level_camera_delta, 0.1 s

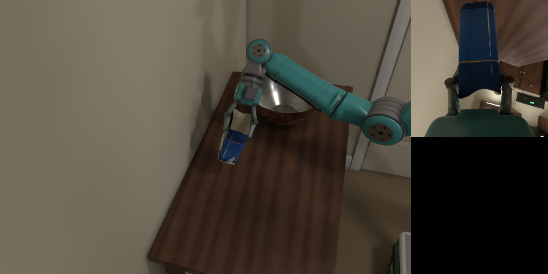R 38 779 805, -32 67 -67, 94 31 -14, 60. Camera 1709, -5 70 71, 100 7 0

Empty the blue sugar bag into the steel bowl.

R509485553503499512490
